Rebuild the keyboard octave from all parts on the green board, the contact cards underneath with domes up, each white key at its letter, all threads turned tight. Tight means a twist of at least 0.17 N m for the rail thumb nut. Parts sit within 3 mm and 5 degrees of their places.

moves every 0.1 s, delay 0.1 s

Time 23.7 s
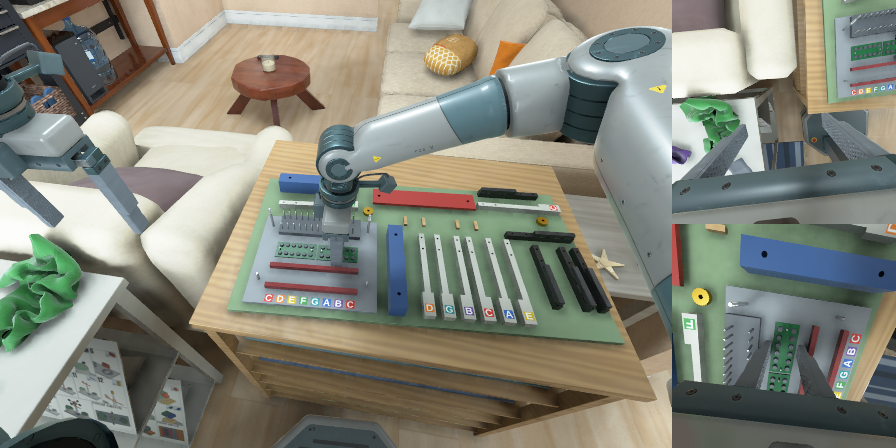C550 R498643345499600498491498400045e577544333 L406593324500600500600500491128e338542276

R502482499500499500500
R507471498501496500500
R516466497500491500500
R531471496501482499500
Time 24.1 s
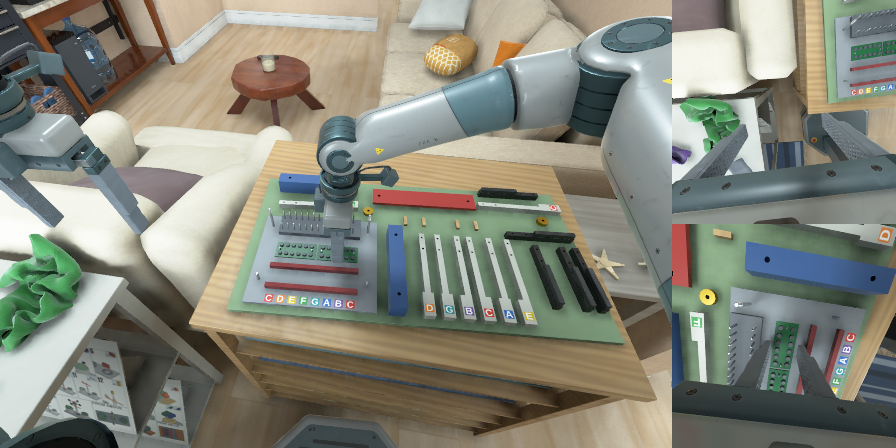C550 R499638344499600499493499400045e578541333 L406593324500600500600500491128e338542276

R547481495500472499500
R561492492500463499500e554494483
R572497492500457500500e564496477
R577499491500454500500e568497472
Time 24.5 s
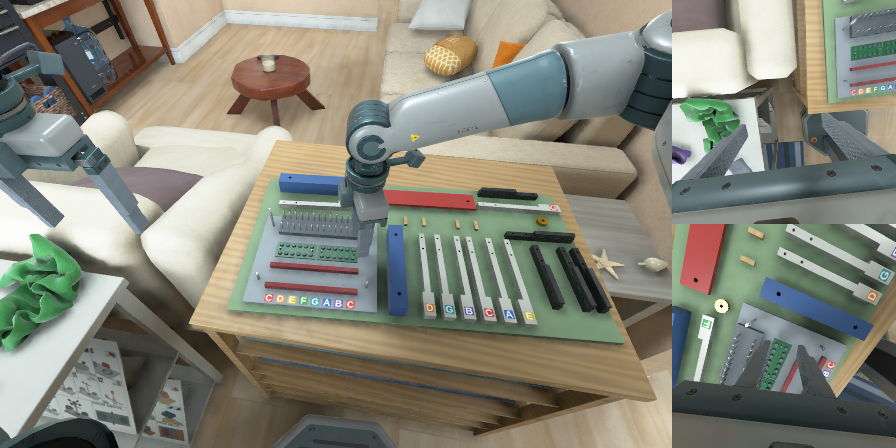C550 R513632343500600499522499402045e589536329 L406593324500600500600500491128e338542276

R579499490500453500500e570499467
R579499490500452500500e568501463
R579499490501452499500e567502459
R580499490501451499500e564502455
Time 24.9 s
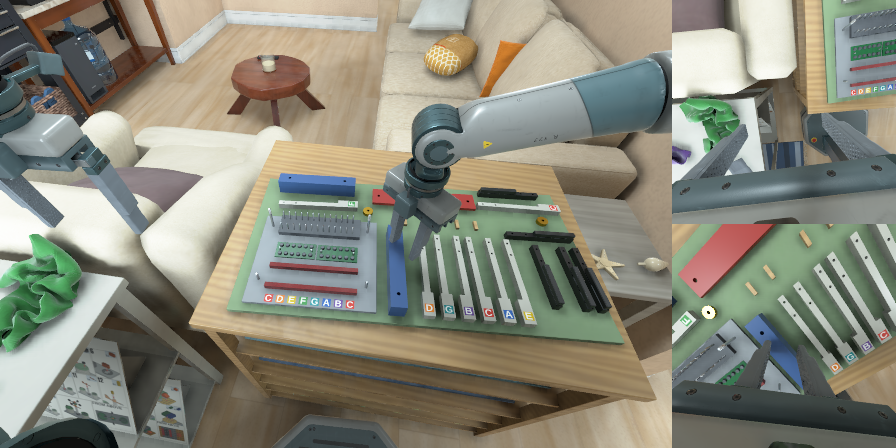C550 R536632341500600500565500424045e610536320 L406593324500600500600500491128e338542276

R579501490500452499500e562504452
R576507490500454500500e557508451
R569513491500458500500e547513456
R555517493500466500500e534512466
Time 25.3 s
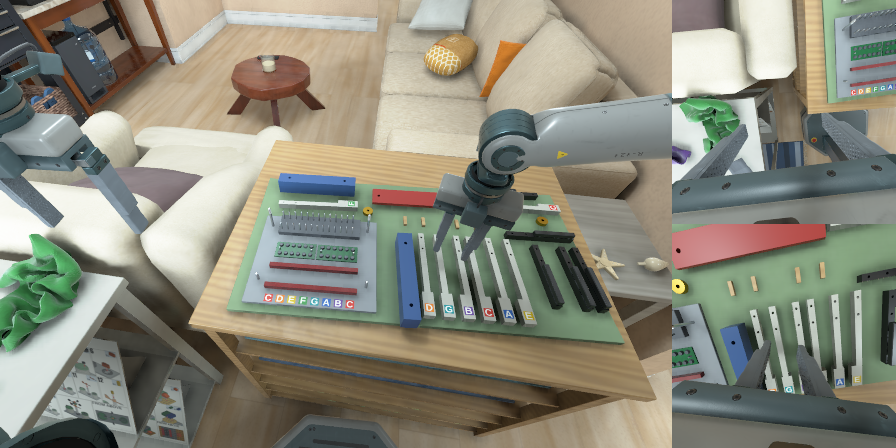C550 R559633338499600500594501465045e630537305 L405593324500600500600500491128e337542276

R539517495500476499500e523511477
R523512497500486499500
hold
hold
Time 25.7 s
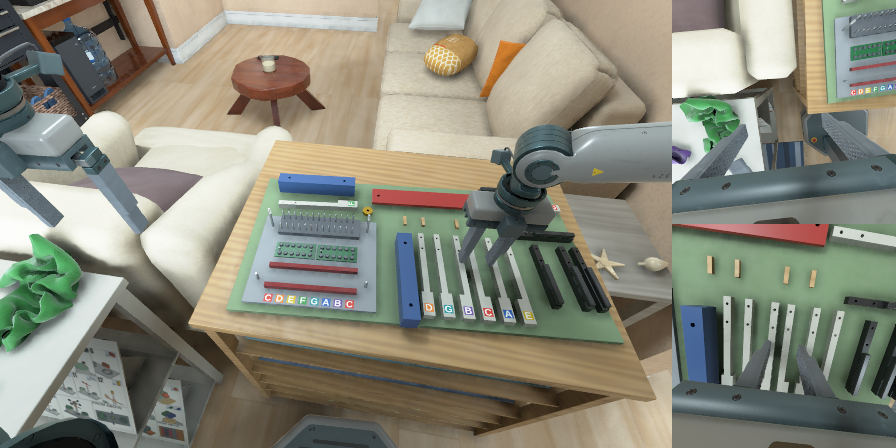C550 R571638337500600500599501490045e639540296 L405592324500600500600500491128e337542276

hold
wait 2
R501500499500500500471
hold
hold
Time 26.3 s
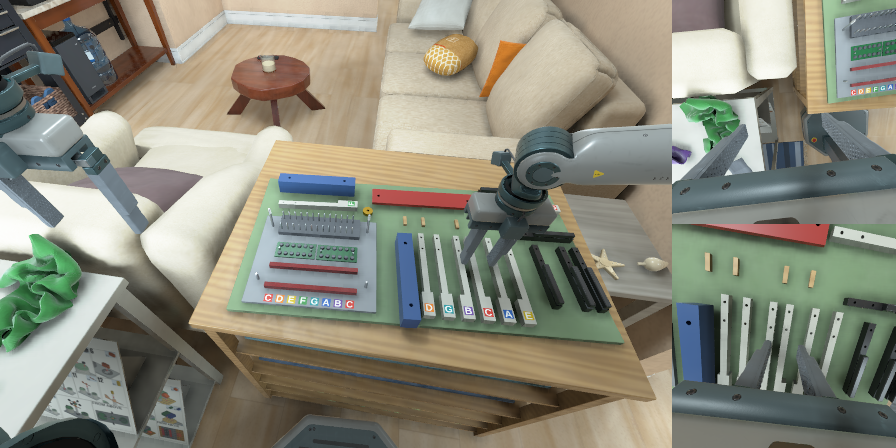C550 R572639337500600500600500491036e640540296 L405593324500600500600500491128e337542276

R500499499
R500501499
R500504498
R500509498
R500514499
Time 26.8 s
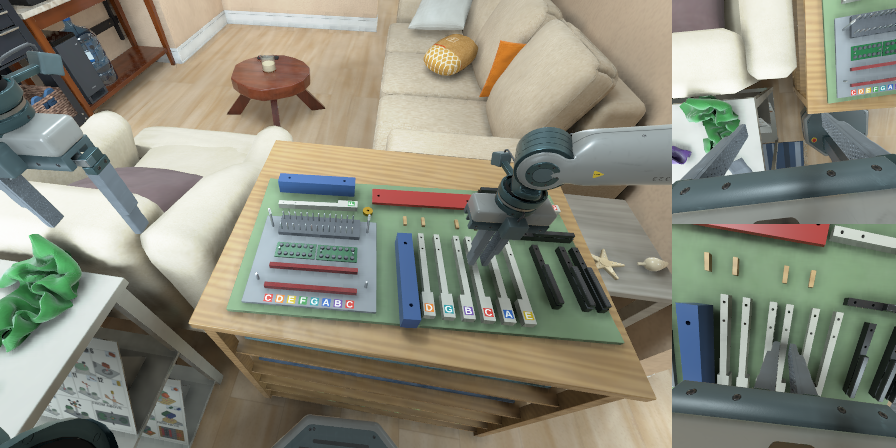C550 R572639337500600500600500491016e640541296 L405593324500600500600500491128e337542276

R500516499
R500514499
R501509499
hold
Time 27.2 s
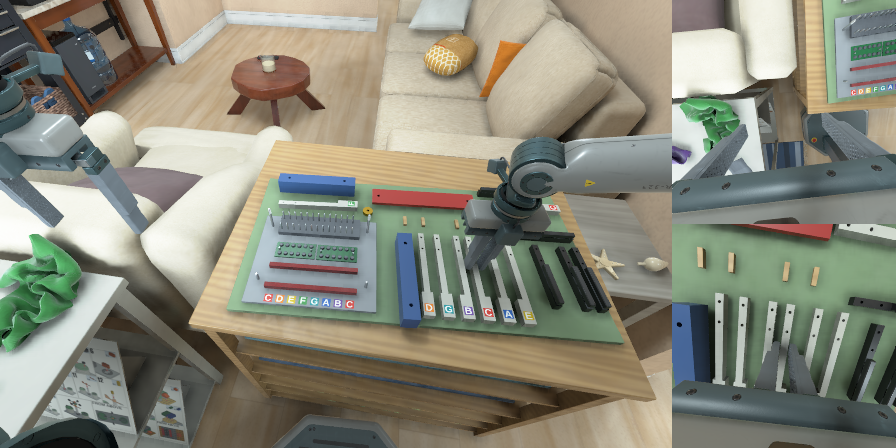C550 R572643337500600500600500491016e639543296 L405593324500600500600500491128e337542276

hold
R500500499
hold
hold
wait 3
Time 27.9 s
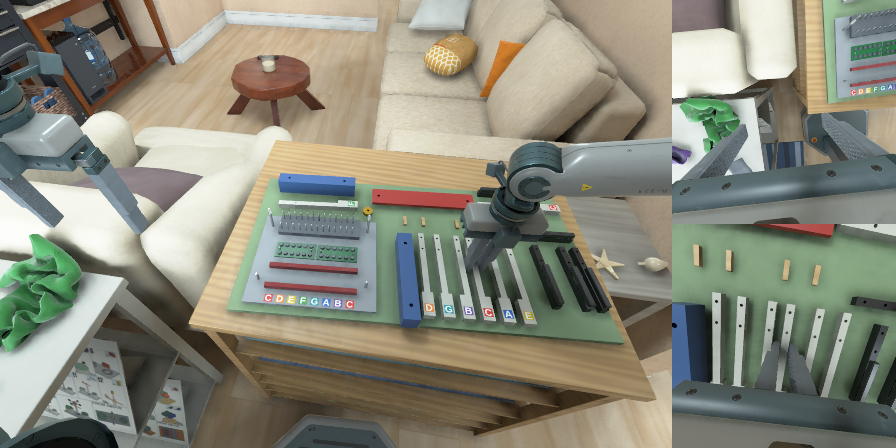C550 R572645337500600500600500491016e639544297 L405593324500600500600500491128e337542276

hold
R500500500500500500494
hold
hold
R500499499500500500497
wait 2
R500495499
R500487499
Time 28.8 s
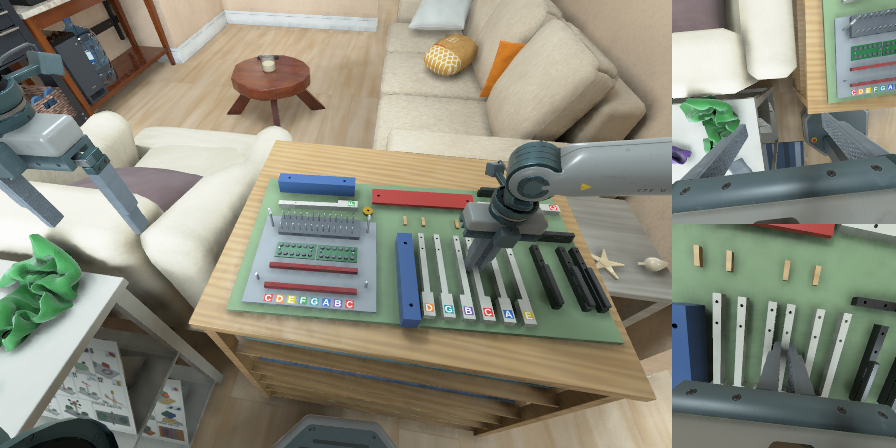C550 R572645337500600500600500491011e639544297 L405593324500600500600500491128e337542276

R497473500
R492457500e497474499
R479449502
R463449504
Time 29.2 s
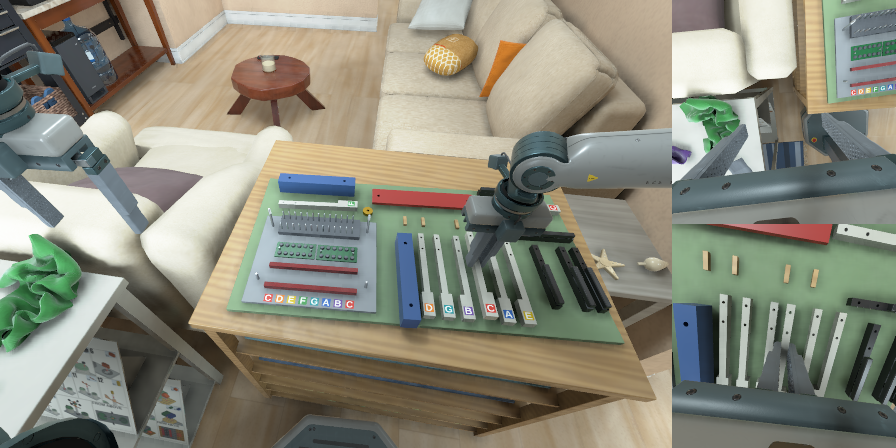C550 R571639337500600500600500491011e639541296 L405593324500600500600500491128e337542276

R447460506
R436475508
R429487509e444488547
R425495509e438492548
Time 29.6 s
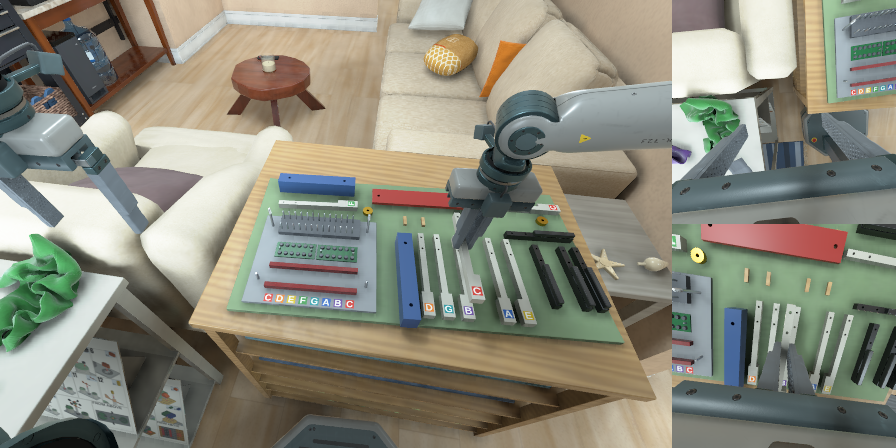C550 R558625339500600500600500491011e630533304 L405592324500600500600500491128e337542276

R424498509e436494545
R424499509
R424499509
R424499509
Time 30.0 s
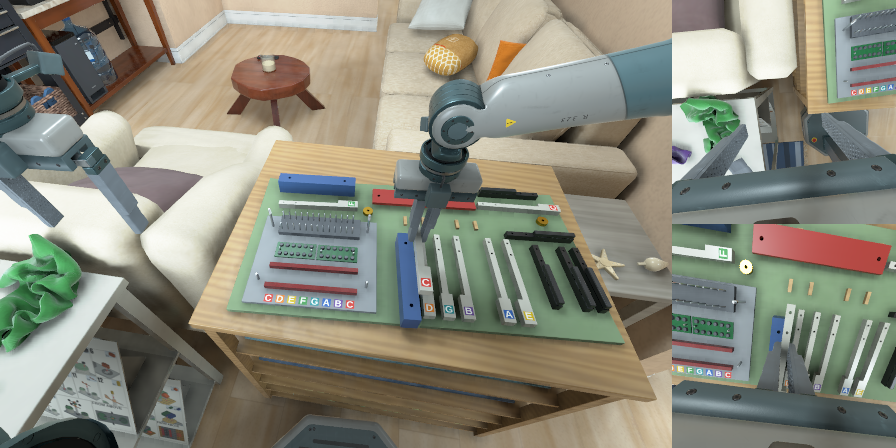C550 R535624342501600500600499491011e611530318 L405593324500600500600500491128e338542276

R424499509e430503530
R424499509e429503526
R424499509e428504522
R424499510e428505518
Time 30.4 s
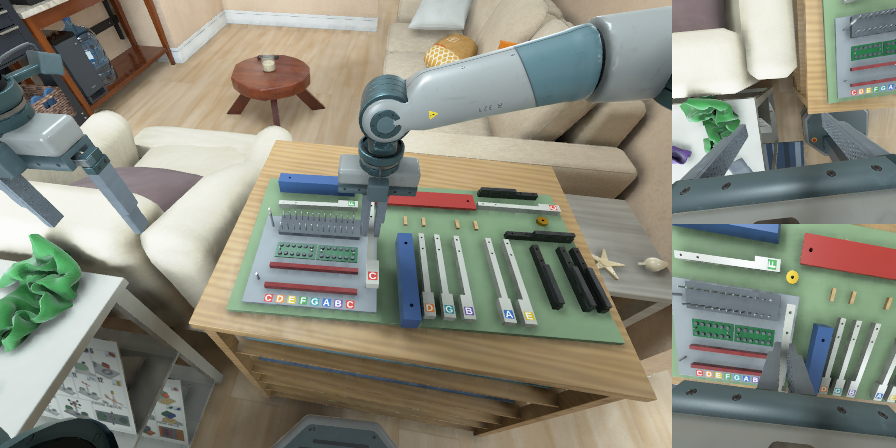C550 R512624345501600499600499491011e590531328 L406593324500600500600500491128e338542276

R424499509
R425499509
R426502509
R430507509
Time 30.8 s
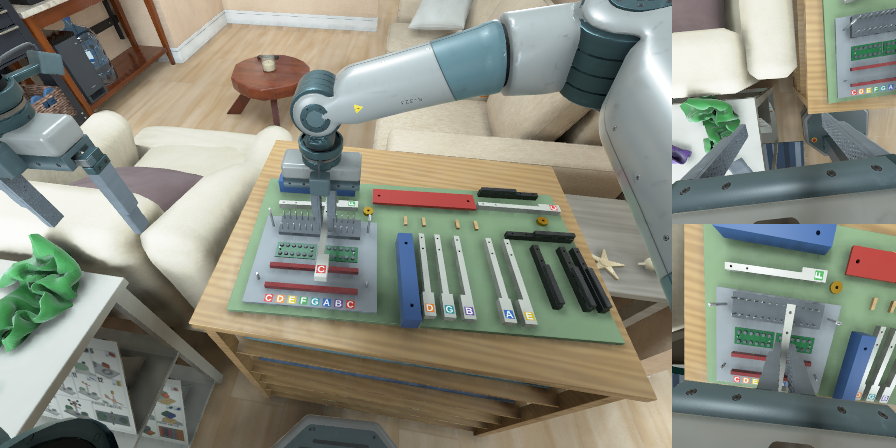C550 R489624349501600499600499491011e568532333 L406593324500600500600500491128e338542276

R440512507
R455515505
R471514503
R485510502
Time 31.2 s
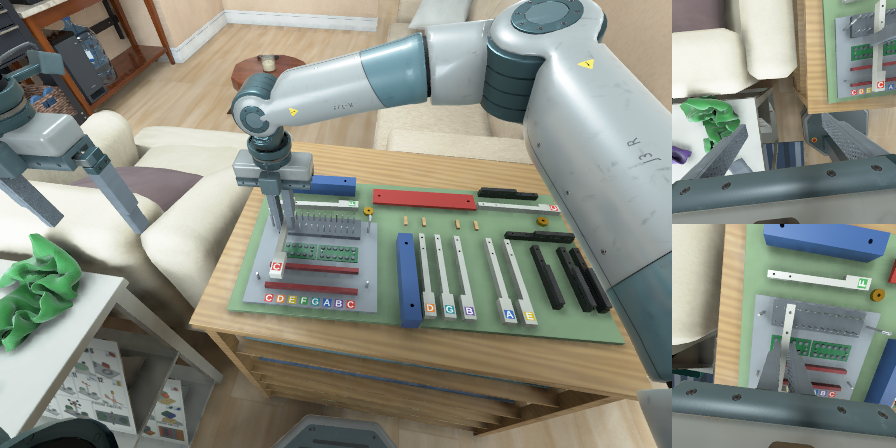C550 R470627351501600499600499491011e549537334 L406593324500600500600500491128e338542276

R494507501
R498504500
R500503499
R501503499
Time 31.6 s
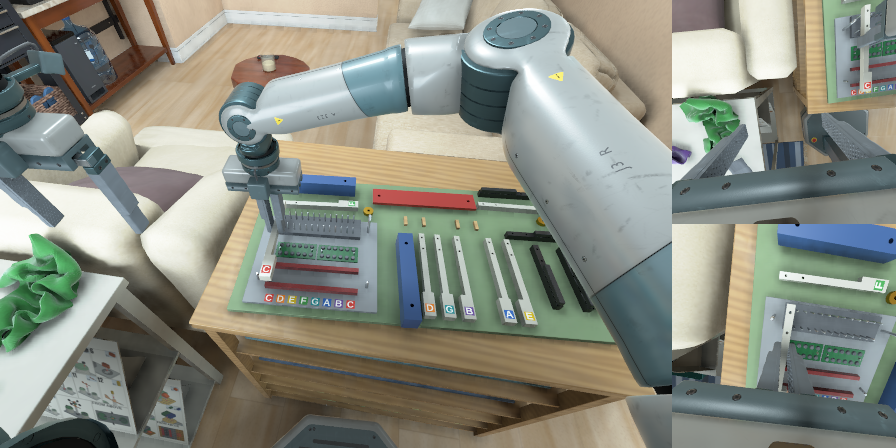C550 R465630352500600500600500491011e545540334 L406592324500600500600500491128e338542276

R501503499
R501503499
R501502499
R501502499
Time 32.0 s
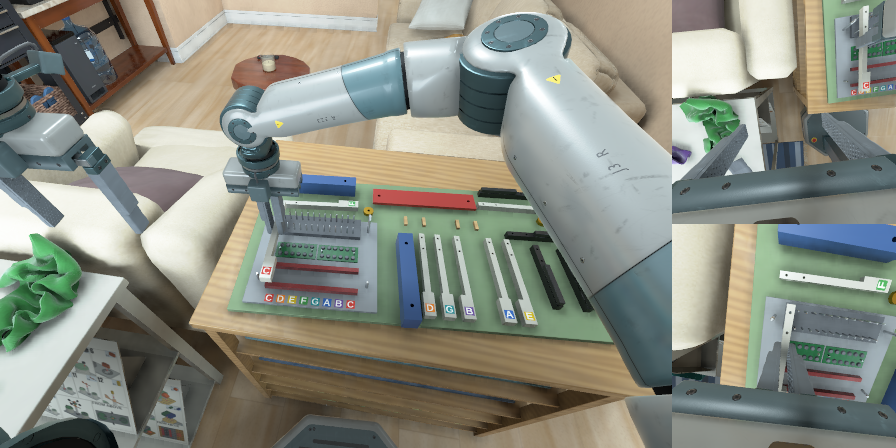C550 R465632352500600500600500491011e545541334 L406592324500600500600500491128e338542276

hold
R501501499
hold
hold
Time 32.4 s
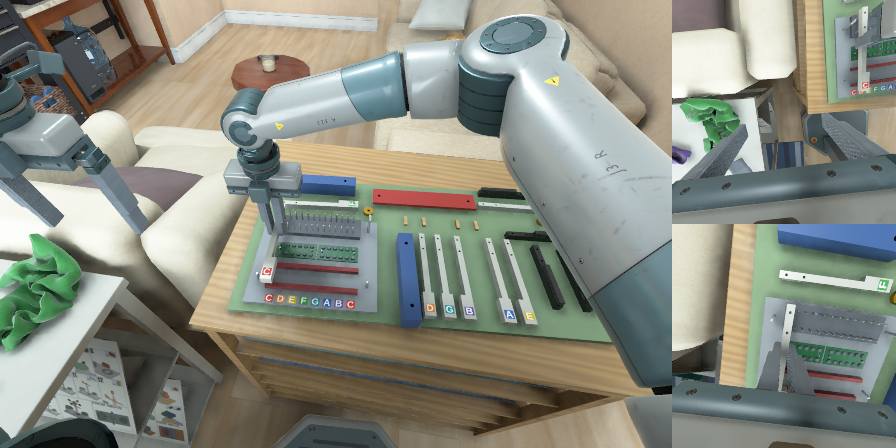C550 R465632352500600500600500491011e545541334 L406593324500600500600500491128e338542276

hold
hold
hold
hold
R502499498
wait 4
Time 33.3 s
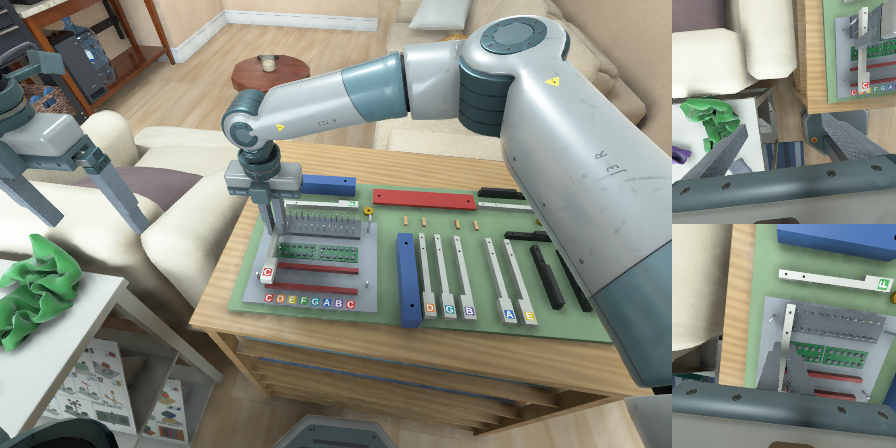C550 R466633352500600500600500491011e545541334 L406592324500600500600500491128e338542276

R501498501
R501499502
hold
R501501501501500500500
R501502500
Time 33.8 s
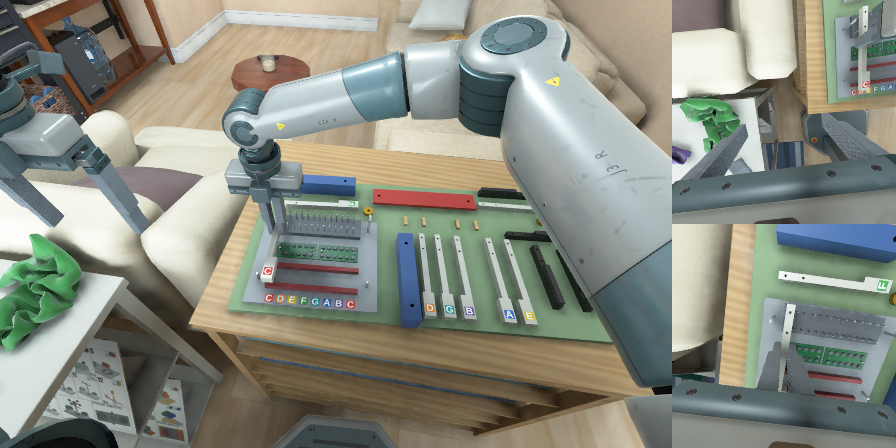C550 R466633353500600500600500491011e545542334 L406593324500600500600500491128e338542276

R500505499
R500507499
R501509499
R501510499
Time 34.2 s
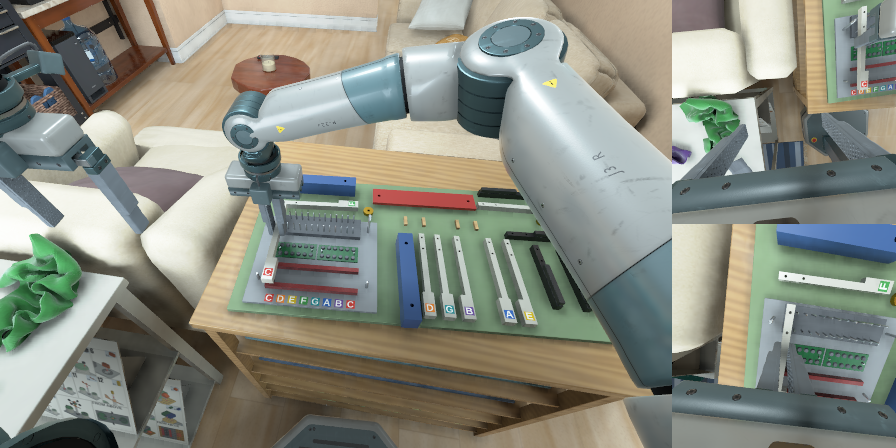C550 R466634353500600501600500491011e545542334 L406592324500600500600500491128e338542276

R501511499
R501511499
R501511499
R501508499
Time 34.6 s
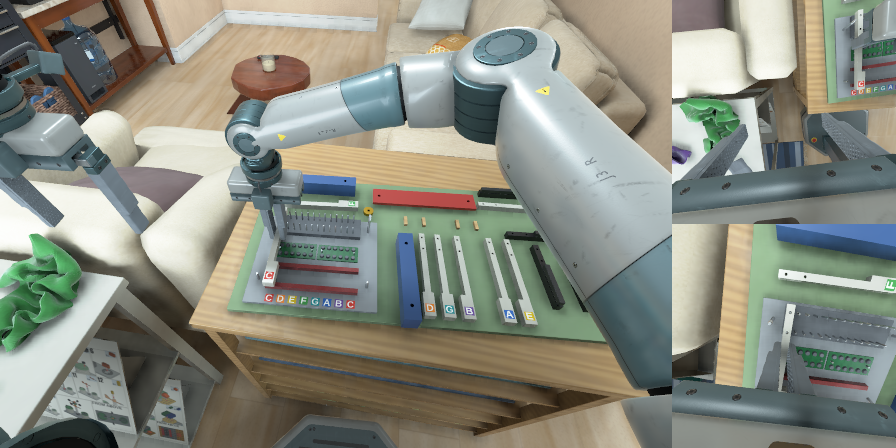C550 R466638353500600501600500491011e545544334 L406593324500600500600500491128e338542276

hold
hold
hold
R501500499500500500504
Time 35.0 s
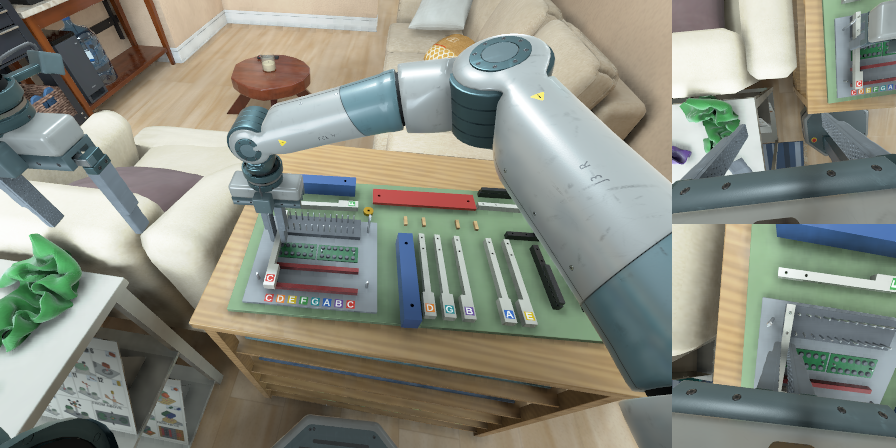C550 R466640353500600500600500491011e545546334 L406592324500600500600500491128e338542276

hold
R501498499
R501491499
R502483499e500488499
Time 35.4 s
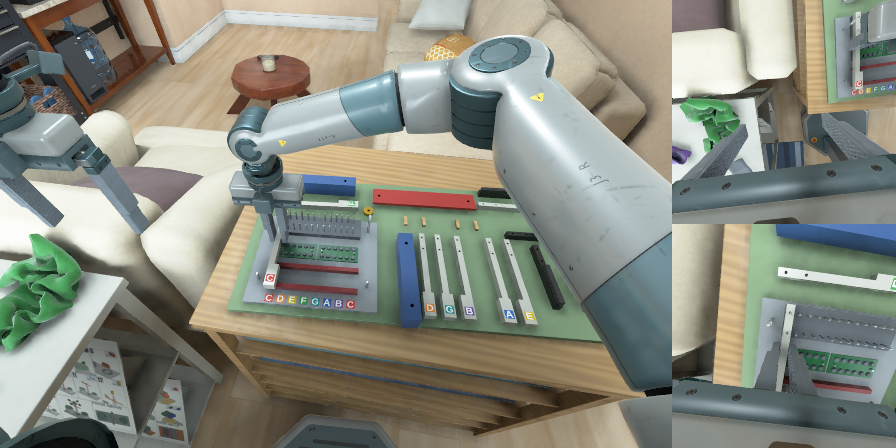C550 R466640353500600500600500491015e545546334 L406593324500600500600500491128e338542276

R506478498
R513477497
R528482494
R543489492
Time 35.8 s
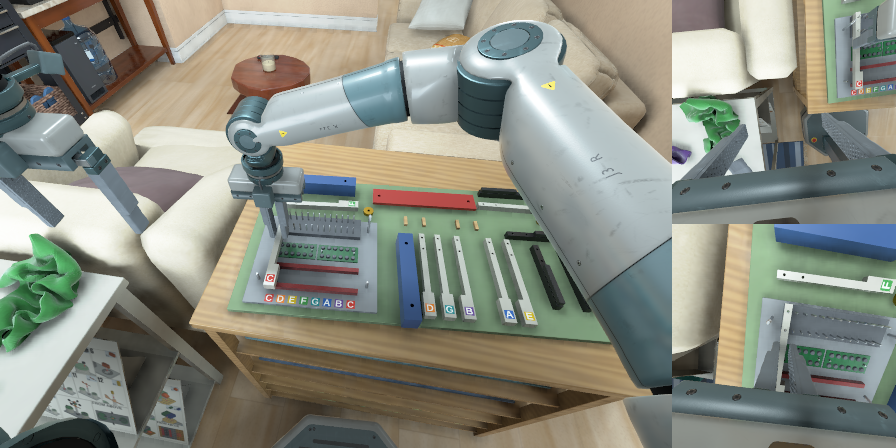C550 R467635353500600501600500491015e546542334 L406593324500600500600500491128e338542276

R557495489
R566498488
R572499486
R574499486e569490491
